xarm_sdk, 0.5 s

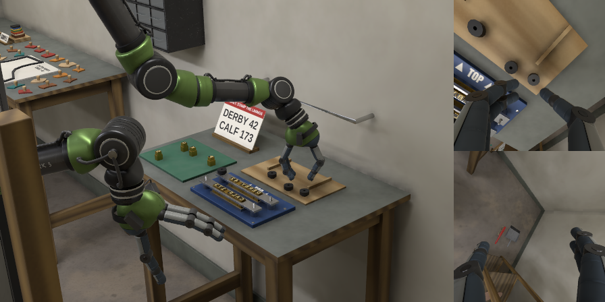R 361 -230 229, 67 -2 -74, 74 -2 67, 126, tips 0 -75 146, 12 74 147, -12 74 147. L 569 426 64, -2 -2 -100, 98 -22 -2, 33, tips 0 26 146, 12 -25 147, -12 -24 146. Base. Camera 548 -1251 888, -10 91 -41, 100 9 -4
right.set_servo_cartesian([361.4, -230.3, 229.1, 137.8, 0.1, 88.2])
right.set_gripper_position(850)
right.move_thumb(0.0, -74.9, 145.6)
right.move_index(11.5, 73.7, 146.7)
right.move_middle(-11.5, 73.7, 146.7)
left.set_servo_cartesian([569.3, 425.9, 63.8, -179.1, 1.1, 77.5])
left.set_gripper_position(223)
left.move_thumb(0.0, 25.6, 145.7)
left.move_index(11.5, -25.1, 147.1)
left.move_middle(-11.5, -23.9, 146.2)
base.move(0.0, 0.0, 0.0)

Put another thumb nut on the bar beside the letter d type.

right.set_servo_cartesian([361.4, -230.4, 229.1, 137.8, 0.0, 88.2])
right.move_index(11.5, 73.6, 146.8)
right.move_middle(-11.5, 73.6, 146.8)
left.set_servo_cartesian([575.4, 424.6, 40.9, -180.1, 0.4, 94.1])
left.move_thumb(0.0, 26.4, 145.5)
left.move_index(11.5, -24.9, 147.1)
left.move_middle(-11.5, -23.8, 146.0)
base.move(0.1, 0.0, 0.0)
